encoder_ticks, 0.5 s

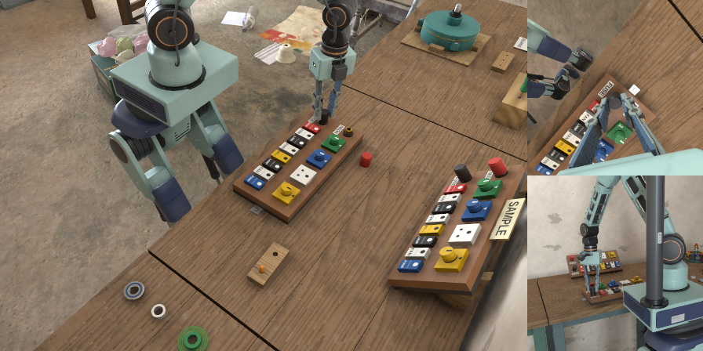R joints -54 24 -25 123 18 36 49, 365 209 72, 0 0 -100, 54 84 0, 26. Torso joints 346. Base. Camera 770 -602 777, -41 54 -74, 79 61 2
1438,2322,1763,3452,2248,2454,2605,26,346,0,0,2048

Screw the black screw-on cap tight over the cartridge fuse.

1372,2335,1688,3453,2301,2464,2881,16,346,0,0,2048
